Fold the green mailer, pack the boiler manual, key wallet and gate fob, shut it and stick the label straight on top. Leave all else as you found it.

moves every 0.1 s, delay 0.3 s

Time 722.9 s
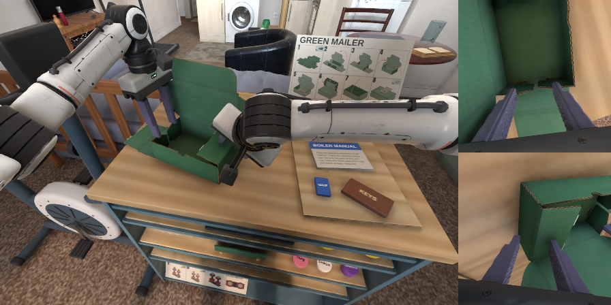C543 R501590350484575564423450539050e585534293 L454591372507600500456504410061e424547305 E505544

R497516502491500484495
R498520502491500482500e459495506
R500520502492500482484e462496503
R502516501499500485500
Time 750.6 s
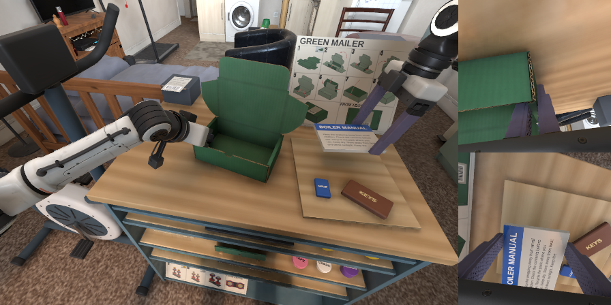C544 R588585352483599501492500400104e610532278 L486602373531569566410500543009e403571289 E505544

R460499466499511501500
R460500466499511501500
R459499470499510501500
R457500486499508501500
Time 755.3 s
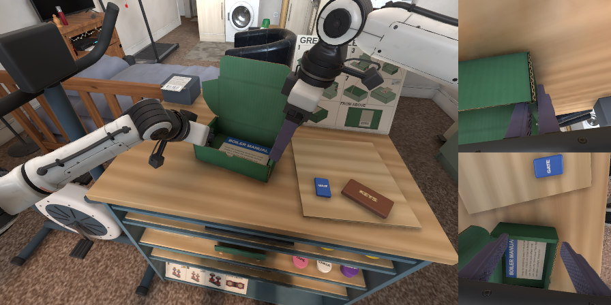C544 R537582339485598510451501413083e605529282 L486601373531569565409500542009e404570289 E505544

R545507477499507499500
R545507477499507500503
R545507478499507500500
R544507478499507500500
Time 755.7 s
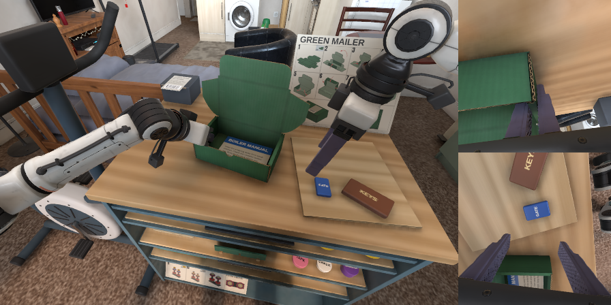C544 R553584330486598511443501418083e617530272 L486601373531569565409500543009e403570289 E505544

R542507478499507500500
R540506480499507499500
R532504485499506499500
R522503489499504500500
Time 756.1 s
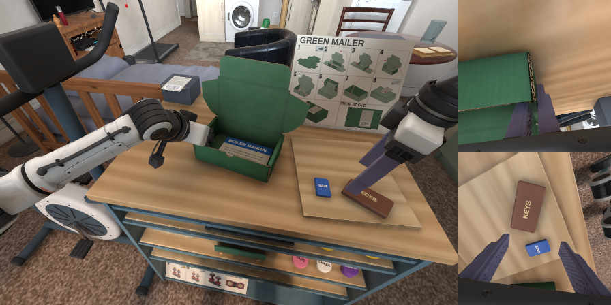C544 R573587320486598512435500424086e629533254 L486601373531569565409500543009e403570289 E505544

R510502494
R503501499
hold
hold
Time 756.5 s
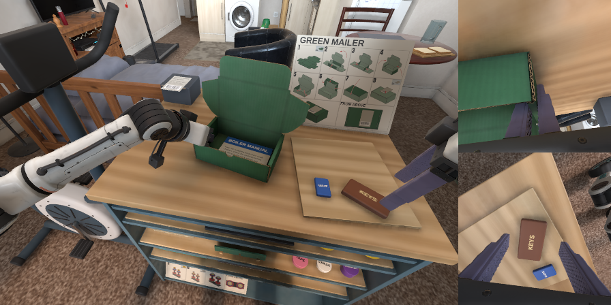C544 R588589312487598513428500431086e635535240 L486601373531569565409500543009e403570289 E505544

R501508501500499500500
R501517502500498500500
R501525502
R501529502500499500500
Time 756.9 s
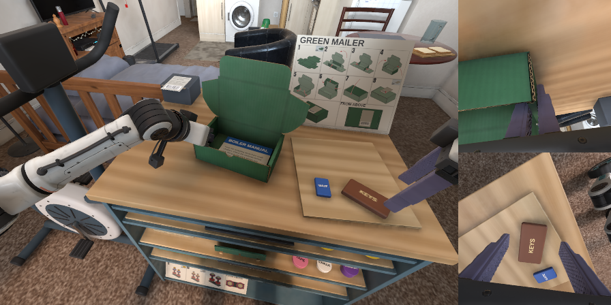C544 R588589312488598512428500430086e635535240 L486601373531569565409500542009e404570289 E505544

R501525502500499500500
R501517501e501500499
R500509500
hold
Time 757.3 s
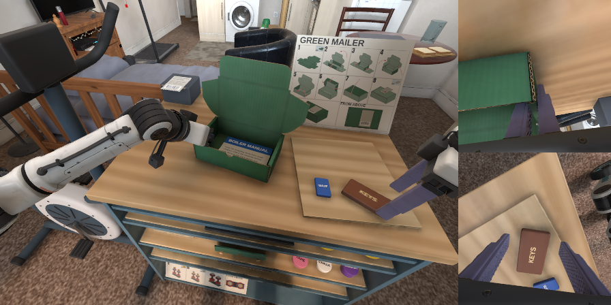C544 R589599313487599512430499429086e635538240 L486601373531569565409500542009e404570289 E505544

hold
R500500500500500500460
R500500500500500500460
R500500500500500500460
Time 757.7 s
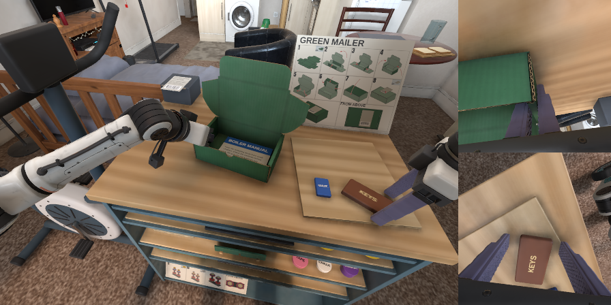C544 R589604313487599512430500429086e635538240 L486601373531569565409500542009e404570289 E505544

R500500500500500500460
hold
hold
R500498501
R500488501
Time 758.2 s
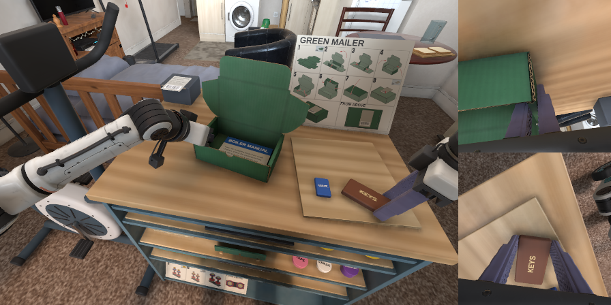C544 R589604313487598512430500429054e635538240 L486601373531569565409500542009e403570289 E505544

R499477501
R500471500
R500472500
R500482501
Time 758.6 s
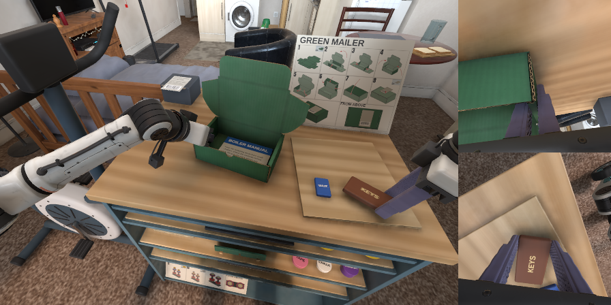C544 R589600313487598512430500429054e635537240 L486601373531569565409500542009e403570289 E505544

hold
hold
hold
R499490500
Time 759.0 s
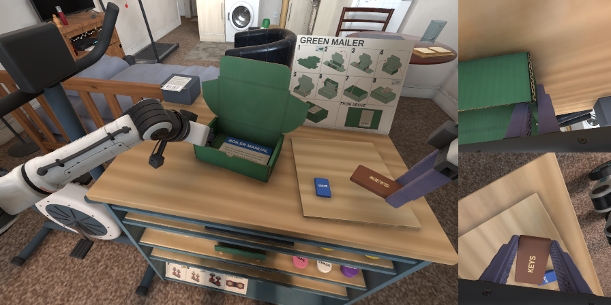C544 R589590313487599512430500429054e635535241 L486601373531569565409500542009e404570289 E505544

R496481502500499500500
R483480509500497500500
R468485516500495500500
R458491520500494500500e483493538
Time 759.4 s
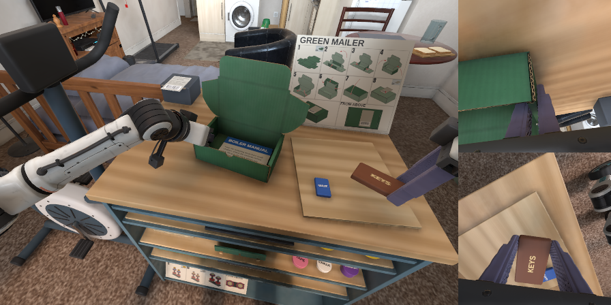C544 R588586313487598512430500428054e634534242 L486601373531569565409500542009e403570289 E505544

R454497522500493500500e479493540
R453499523501492500500e476493539
R453500523501493500500
R453499523501493501500
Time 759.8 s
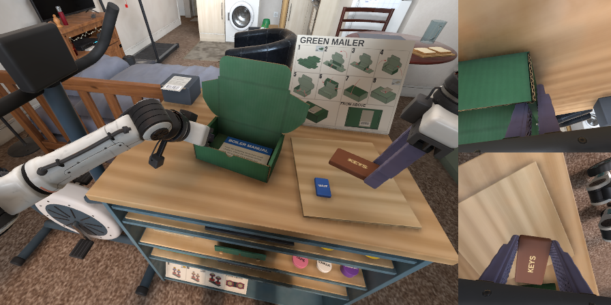C544 R571582321487599510437499422054e627531258 L486601373531569565409500542009e404570289 E505544

R453500523500493501500
R453500523501493500500
R453500523501493500500
R454501525501494501500e460496527
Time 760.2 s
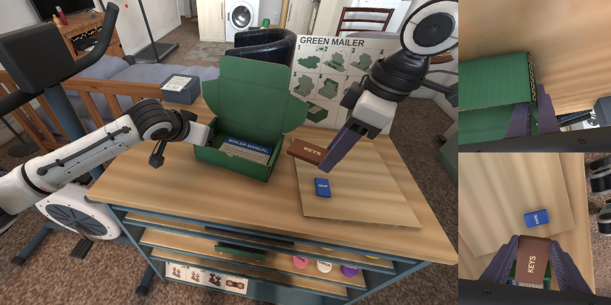C544 R550582332485599508446499416054e613530275 L486601373531569565409500542009e403570289 E505544

R456502527501496501500
R457502529501497500500
R458504530501498500500
R461512529501498500500
